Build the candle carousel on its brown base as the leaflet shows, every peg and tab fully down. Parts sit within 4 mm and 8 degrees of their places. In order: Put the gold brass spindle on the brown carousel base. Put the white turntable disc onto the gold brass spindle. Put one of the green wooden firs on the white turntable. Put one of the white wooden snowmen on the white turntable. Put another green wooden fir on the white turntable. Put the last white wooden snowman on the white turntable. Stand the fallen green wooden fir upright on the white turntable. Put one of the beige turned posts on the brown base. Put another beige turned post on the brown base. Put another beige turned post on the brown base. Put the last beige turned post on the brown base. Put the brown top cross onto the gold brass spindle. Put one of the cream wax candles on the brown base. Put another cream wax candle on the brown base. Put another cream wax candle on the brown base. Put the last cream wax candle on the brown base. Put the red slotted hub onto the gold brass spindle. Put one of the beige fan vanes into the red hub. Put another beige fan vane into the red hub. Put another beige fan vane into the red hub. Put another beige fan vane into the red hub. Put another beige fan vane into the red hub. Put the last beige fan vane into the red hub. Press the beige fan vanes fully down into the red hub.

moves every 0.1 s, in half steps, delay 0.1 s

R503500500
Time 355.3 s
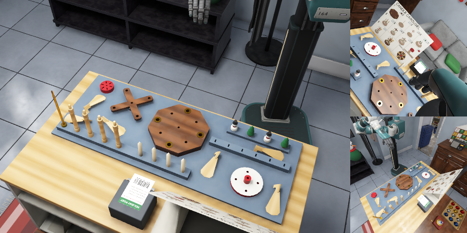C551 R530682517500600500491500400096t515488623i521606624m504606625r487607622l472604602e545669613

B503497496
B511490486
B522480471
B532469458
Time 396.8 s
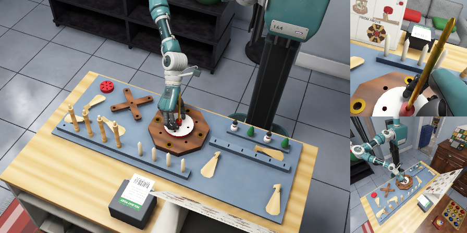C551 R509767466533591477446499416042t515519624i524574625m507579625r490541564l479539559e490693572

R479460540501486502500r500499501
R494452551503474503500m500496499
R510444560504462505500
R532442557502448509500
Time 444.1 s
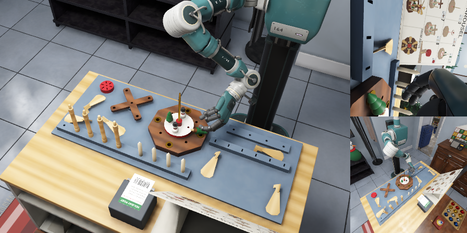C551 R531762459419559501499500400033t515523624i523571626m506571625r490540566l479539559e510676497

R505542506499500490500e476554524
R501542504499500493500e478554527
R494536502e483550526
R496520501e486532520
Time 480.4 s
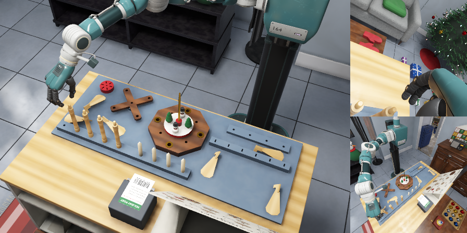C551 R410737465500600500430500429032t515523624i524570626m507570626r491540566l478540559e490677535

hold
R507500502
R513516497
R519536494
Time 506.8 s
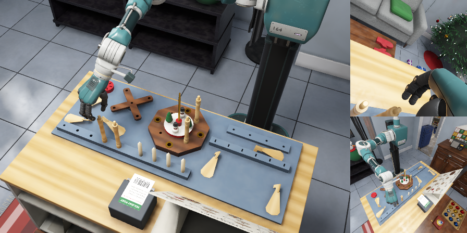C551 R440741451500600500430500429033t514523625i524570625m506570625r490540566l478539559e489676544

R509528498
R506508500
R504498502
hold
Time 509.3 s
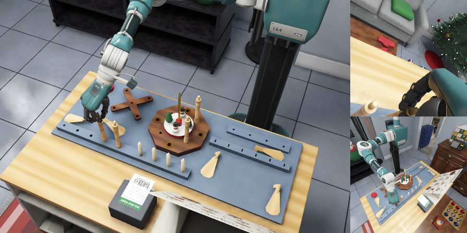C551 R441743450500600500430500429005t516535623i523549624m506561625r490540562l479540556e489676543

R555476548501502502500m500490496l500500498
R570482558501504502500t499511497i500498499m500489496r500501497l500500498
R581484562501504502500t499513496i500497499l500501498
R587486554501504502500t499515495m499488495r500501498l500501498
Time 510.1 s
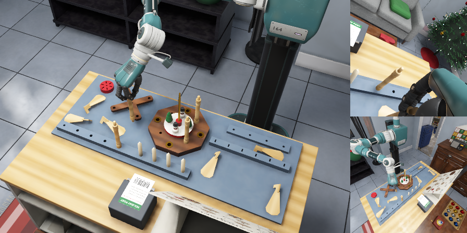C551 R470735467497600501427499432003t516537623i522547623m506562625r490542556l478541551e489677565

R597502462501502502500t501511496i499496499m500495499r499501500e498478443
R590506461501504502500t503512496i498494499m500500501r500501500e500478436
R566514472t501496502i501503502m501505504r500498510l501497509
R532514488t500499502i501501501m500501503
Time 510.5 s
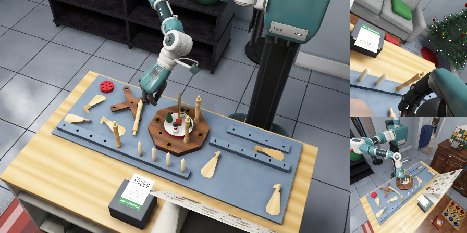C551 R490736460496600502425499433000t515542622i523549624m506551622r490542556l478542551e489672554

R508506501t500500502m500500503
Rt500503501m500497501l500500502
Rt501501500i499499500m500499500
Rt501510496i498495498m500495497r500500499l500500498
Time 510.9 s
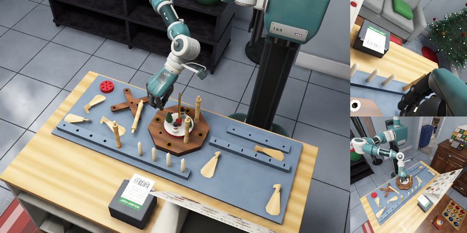C551 R494738459497600502425499434000t514541625i524551626m506552626r490540566l479539560e489672551

R500504503501504502500t502511496r500500498
R486518512505518503500t501502498i500502499m500502499r500500499
R473534521511532504500t501489500i501513501m500513500r500500501l501500501
R463548527517544504500t500482501i501516501m500517501
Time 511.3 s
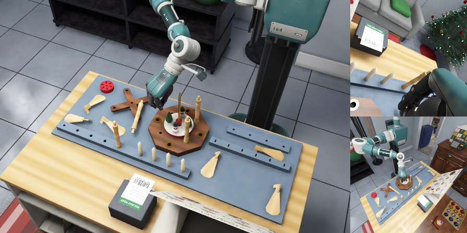C551 R493740460496600504422500438000t515543624i523551625m506551625r490540564l478539558e489672550

R455558531518552505500i500516500m500515501
R454562532518556505500e505510448
R452560534518558505500t500496500e507520444
R452558534519556507500e506536447
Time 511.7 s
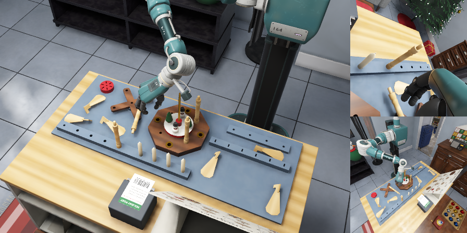C551 R483752466498598519405503470027t515526624i524568625m506569625r490540566l479539559e489674541

R454558532519552507500
R461550529515546505500
R472536522511536504500
R486518512507518502500
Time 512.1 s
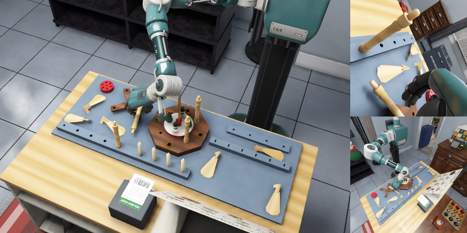C551 R473764473504595532400501508030t515524624i524569625m506569625r490540566l479539559e491681531

hold
hold
R496512493
R488526484501500502500
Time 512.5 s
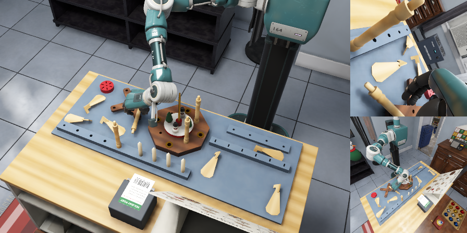C551 R471766475506594535401500516030t515524624i524569625m506569625r490540566l479539559e491683528

R492532485
R498526494
R501524502
R503522503
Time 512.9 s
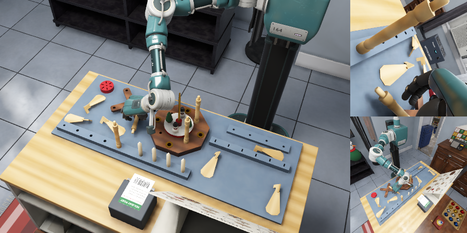C551 R469772472506593536401500516030t515524624i524569625m506569625r490540566l479539559e493686524

hold
hold
R503498500
hold
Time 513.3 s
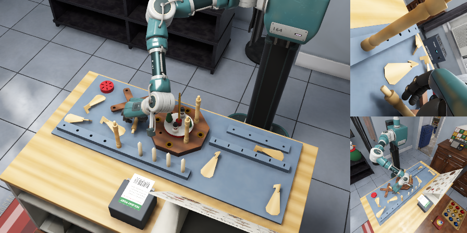C551 R469775472505593535401500516030t515524624i524569625m506569625r490540566l479539559e493688524

Rt500504500i500498500m500497500
Rt500506500i500496500m500495500
Ri500496500m500495500
Rt500505500i500495500m500495500
Rt500504500i500495500m500495500
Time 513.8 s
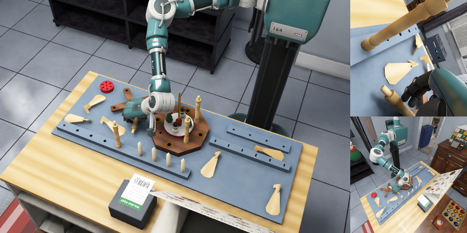C551 R469775472505593535401500516020t515530624i524566625m506565625r490540566l479539559e493688523

Ri500495500m500495500
Rt500504500i500495500m500495500
Rt500504500i500495500m500495500
Rt500499500i500497500m500494500
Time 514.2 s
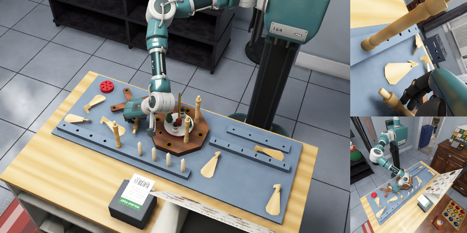C551 R469775472505593535401500516012t515533625i524560626m506559626r490540566l479539559e493688523

Rt500505498i499498499m500498498
Rt501514496i499495498m500496497r500500498l500500498
Rt502522493i498491497m499492496r500500497
Rt502518494i499491497m499492497l501500497
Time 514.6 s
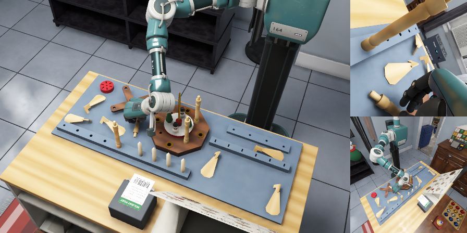C551 R469775472505593535401500516000t516541622i523556624m506555624r490540565l479539558e493688523

Rt499493503i501502501m500502502r500500502l500500502
Rt499495503i501499501m501499502
Rt499497503
Rt500502501i500497501
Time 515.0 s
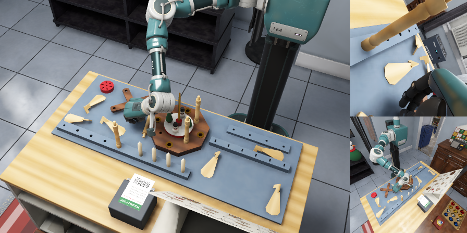C551 R469775472505593535401500516000t515540624i524555625m506553625r490540566l479539559e493688523

R504496499t500495500i500504500m500506500
R508488488499502498500t500489500i500510500m500512500
R513480473497504497500t500485500i500516500m500516500
R520480456498506494500i500511500
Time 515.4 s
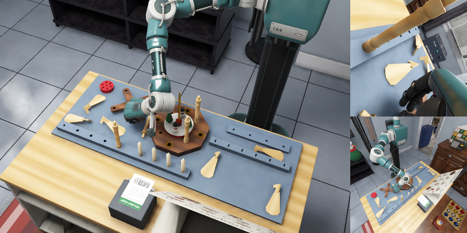C551 R470774471506594535401500517010t515534625i524559625m507560625r490540566l479539560e493688523

R523488448498506494500i500506500
R523502453498506494500
R518512466t500499500
R510510484499502498500
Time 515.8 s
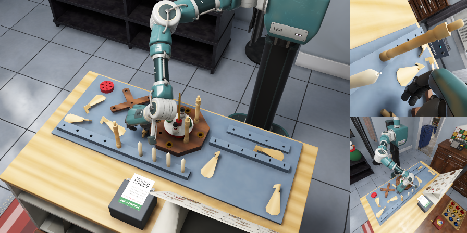C551 R474773460512594533402505521027t515526625i524568625m507568625r490540566l479539560e497689515

hold
hold
hold
hold
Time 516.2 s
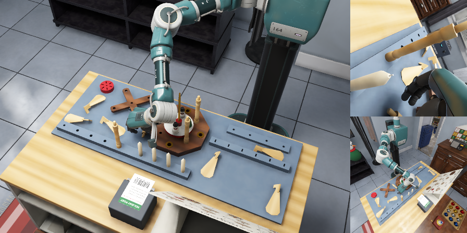C551 R474774459512594532403505522028t515526625i524568625m507569625r490540566l479539560e498690513

hold
R503498500
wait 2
R503500500
R507512499
R510524499498502501500
R508526501
R503518503
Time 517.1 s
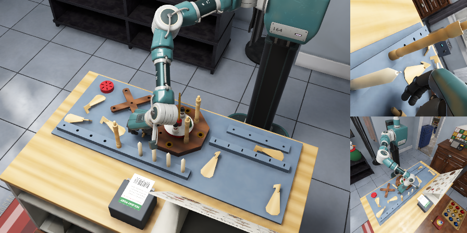C551 R475777459512594532403505522028t515526625i524568625m507569625r490540566l479539560e499692512

R499510508
R498504513
R496500517
R496498517
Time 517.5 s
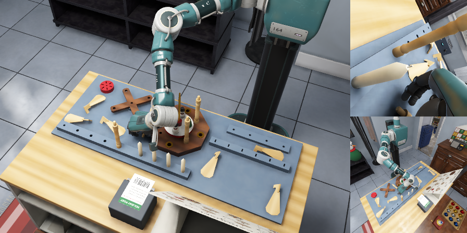C551 R475780460512594532403505523028t515526625i524568625m507569625r490540566l479539560e499693512

R498498515e495496507
R499498514e497492505
R501498510e498494504
Re500500500
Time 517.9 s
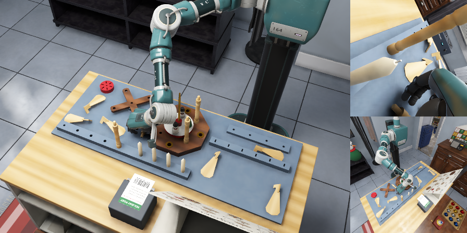C551 R474780463512594532403505523028t515526625i524568625m507569625r490540566l479539560e497692515

hold
hold
hold
hold
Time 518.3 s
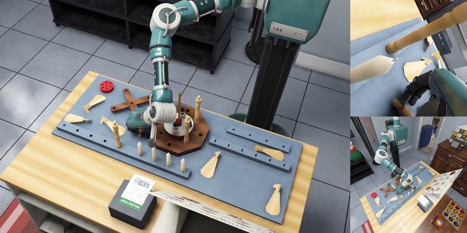C551 R474780463512594532403505523028t515526625i524568625m507569625r490540566l479539560e497691515

R501502502
R501504502
R503504500
R503504500
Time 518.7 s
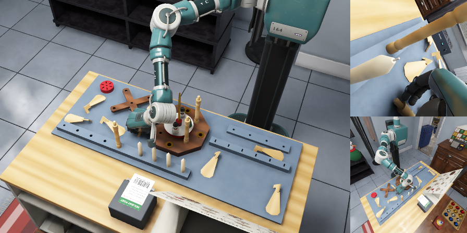C551 R474781464512594532403505523028t515526625i524568625m507569625r490540566l479539560e497692515

R504504502
R503498500
hold
hold
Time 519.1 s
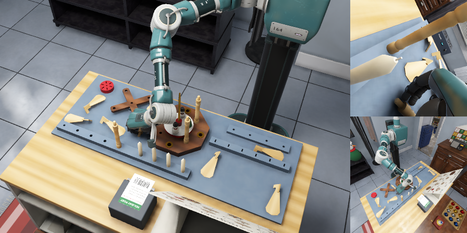C551 R474781463512594532403505523028t515526625i524568625m507569625r490540566l479539560e497692515

R503498503
hold
hold
R502500506
R501500507
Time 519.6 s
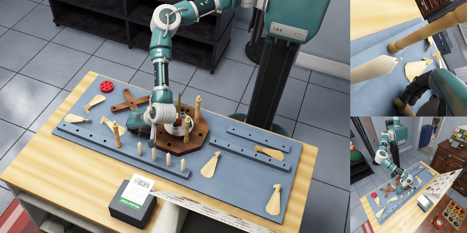C551 R474781463512594532403505523028t515526625i524568625m507569625r490540566l479539560e497692515

R501498507
hold
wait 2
Rt500506500i500495500m500495500
hold
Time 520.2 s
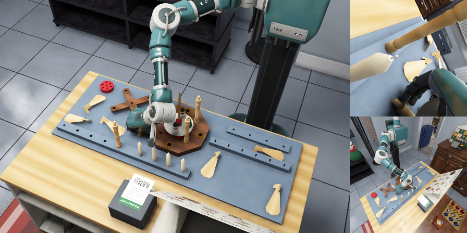C551 R473781464512594532403505523027t515526625i524568625m507569625r490540566l479539560e497692516

Rt500506500i500495500m500495500
Rt500505500i500495500m500495500
Rt500505500i500495500m500495500
Rt500500499i500499500m500494500
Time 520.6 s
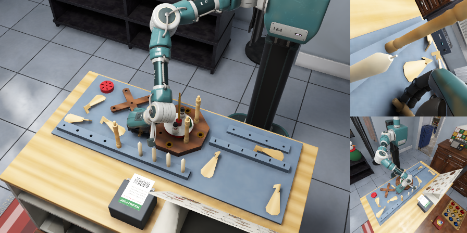C551 R474781464512594532403505523016t515532625i524563626m507563625r490540566l479539560e497692516

Rt500503499i499497499m500499499
Rt501511497i499494498m499497498r500500499l500500499
Rt502519494i499491497m499494497r500500497l501500497
Rt503523492i498489496m499491496
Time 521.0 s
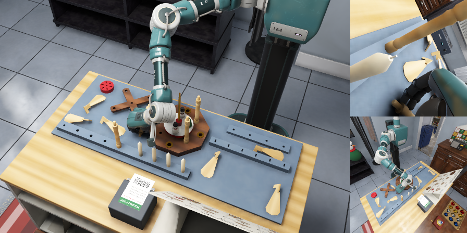C551 R474781464512594532403505523014t515532625i524561626m507560625r490540566l479539560e497692516

R501492502r500500497l501501497
R500478503r500500497l501500497
R500466503
R500460503r500500497l500500498
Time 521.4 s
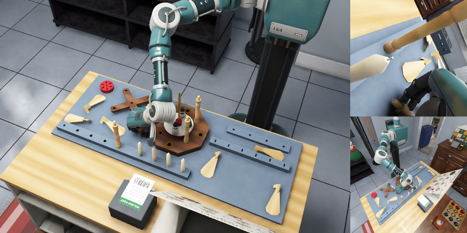C551 R473779464512594532403505523011t515534624i524561626m506559625r490540562l479540556e496691516

R498462501
R498462501t502520493i498488496r500501497l500500498
R501470502
Rr500501498l500501498
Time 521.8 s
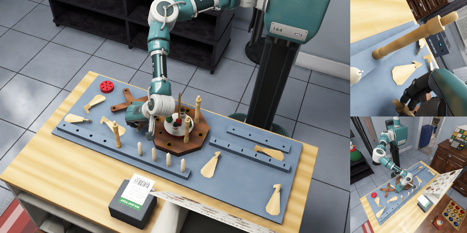C551 R473771464512594532403505522011t515534624i524562626m506559625r490540559l479540554e495687519

hold
hold
R503476500t503520493r500501499l500501499
R504454502494496500500
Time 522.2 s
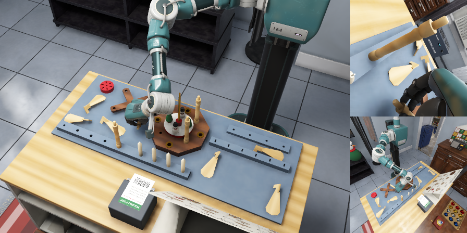C551 R473770465512594532403505523011t514535624i524561626m506559625r490541557l478540552e495687519

R510450502483486499500e483470544
R514460504473478500500r500501499e479470564
R517468504466474501500e476484579
R517470504466474501500e479494585
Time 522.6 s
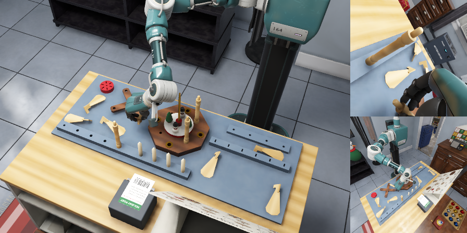C551 R474761464510597522401507513011t514535624i524561626m506559625r490542556l478541551e492681528

R518472503465472499500e485496580
R518474500466472498500
R517472501466472495500
R517472501465472493500
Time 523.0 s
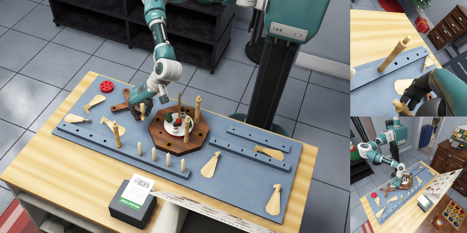C551 R477755463508600499401508491011t514535624i524561626m506559625r490542556l478541551e488680545

R515474502465472493500
R515474502467472492500
R515476502468472488500
R516478500468472485500
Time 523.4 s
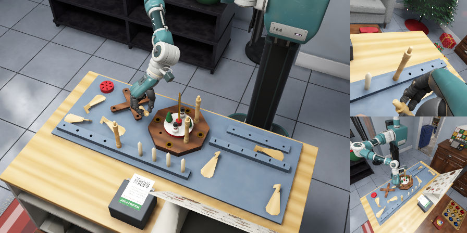C551 R480749463516596476405508470011t514535624i524561626m506559625r490542556l478541551e488683562

R516478500467472484500
R516478500469472482500
R514478501470472481500
R516480500470472481500
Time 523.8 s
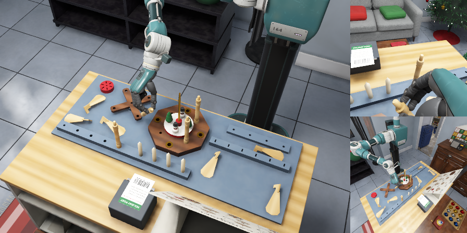C551 R484744462533585460414509449011t514535624i524561626m506559625r490542556l478541551e490685575

R516484500473474481500
R514488498476476481500
R514490498479476482500
R514494498481478482500
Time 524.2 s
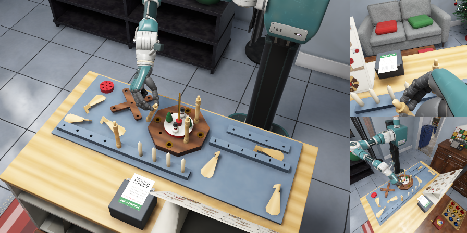C551 R487739461551571451426507433011t514535624i524561626m506559625r490542556l478541551e492687580

R516494497481480482500
R517496495482478479500
R516496494480476477500
R514498495482478479500
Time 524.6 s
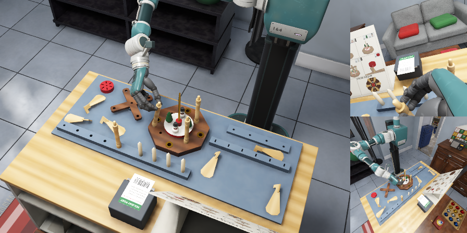C551 R489738460567557452437507422011t514535624i524561626m506559625r490542556l478541551e491687579

R512504495487486488500
R509512498493494492500
R507516502495496494500e502534496
R505516503495496494500e504542499
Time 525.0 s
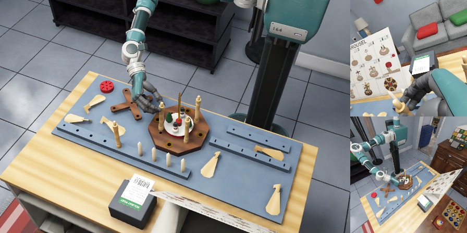C551 R491739459577545455447506416011t514535624i524561626m506559625r490542556l478541551e490691575

R504516502496496495500e504538499
R503508503
hold
hold
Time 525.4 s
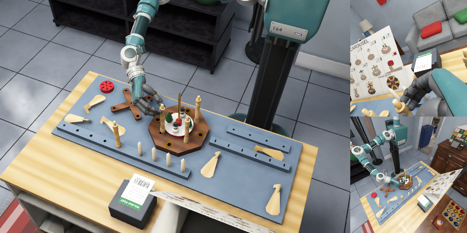C551 R491742460579542456449505414011t514535624i524562626m506559625r490542556l478541551e491697575

hold
R496496501503500500500
R489496502
R490496501
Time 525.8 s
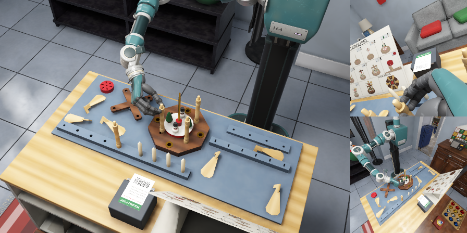C551 R490741460579542456449506414011t514535624i524561626m506559625r490542556l478541551e491697575

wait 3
R504498502
hold
R504500502
R504502502
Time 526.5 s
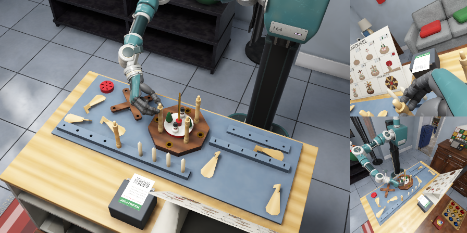C551 R489741460579542456449506414011t514535624i524561626m506559625r490542556l478541551e491697575

R504504502
R503504500
R503504500e502512499
R503504500e502514499
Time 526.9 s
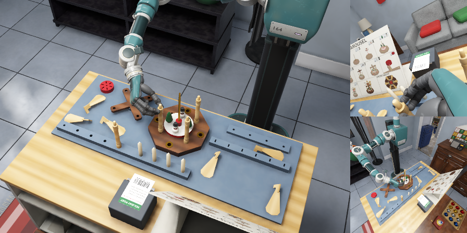C551 R489742460579542456449506414011t514535624i524561626m506559625r490542556l478541551e491697575

R504506502e502512499
R503506500e502510499
R503510500e502512499
R503510500e503514500
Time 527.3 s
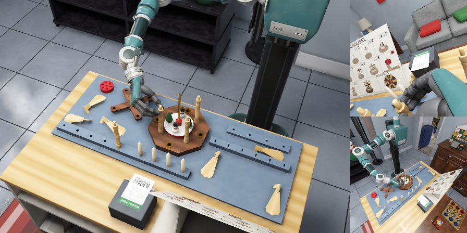C551 R489744460579543456449506414011t514535624i524562626m506559625r490542556l478541551e491699575

R504510502
R504510502i498487495m500493497r499501500l500501500
R503508500
R501508502
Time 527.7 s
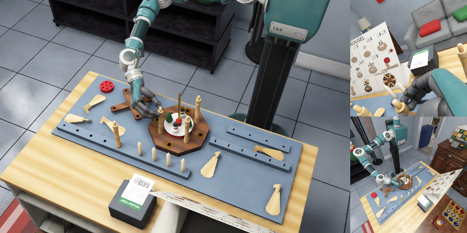C551 R489746460579542456449506414011t514535624i524561626m506559625r490543556l478542551e491701574

R504498502
R504496502
hold
hold
